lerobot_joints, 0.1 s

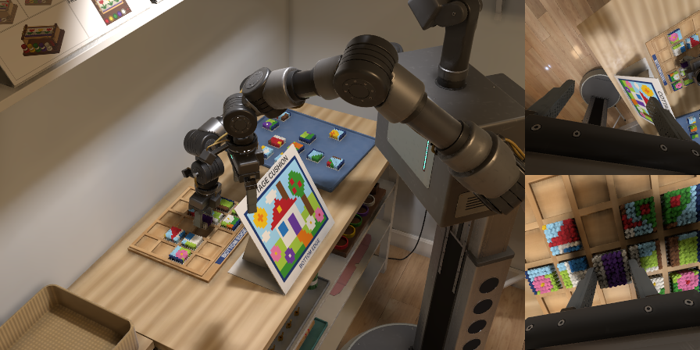R joints 66 36 -85 67 -70 -24 -17, 588 -377 66, 12 -13 -98, -72 -69 1, 49. L joints 136 -13 -139 83 -31 50 -166, 536 -19 435, 0 0 -100, 0 -100 0, 110. Torso joints 847. Base. Camera 786 1043 1330, -21 -76 -61, -96 29 -3
{"right_j1.pos": 65.6, "right_j2.pos": 36.1, "right_j3.pos": -85.4, "right_j4.pos": 66.8, "right_j5.pos": -70.1, "right_j6.pos": -23.8, "right_j7.pos": -17.1, "right_grip.pos": 44, "left_j1.pos": 136.1, "left_j2.pos": -13.4, "left_j3.pos": -139.4, "left_j4.pos": 83.5, "left_j5.pos": -30.5, "left_j6.pos": 50.2, "left_j7.pos": -165.7, "left_grip.pos": 100, "t1.pos": 846.6, "forward.pos": 0.0, "left.pos": 0.0, "turn_left.pos": 0.0}

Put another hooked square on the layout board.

{"right_j1.pos": 65.5, "right_j2.pos": 35.0, "right_j3.pos": -85.6, "right_j4.pos": 65.3, "right_j5.pos": -69.6, "right_j6.pos": -23.7, "right_j7.pos": -17.8, "right_grip.pos": 36, "left_j1.pos": 136.1, "left_j2.pos": -13.4, "left_j3.pos": -139.3, "left_j4.pos": 83.5, "left_j5.pos": -30.5, "left_j6.pos": 50.2, "left_j7.pos": -165.6, "left_grip.pos": 100, "t1.pos": 846.6, "forward.pos": 0.0, "left.pos": -0.1, "turn_left.pos": 0.0}
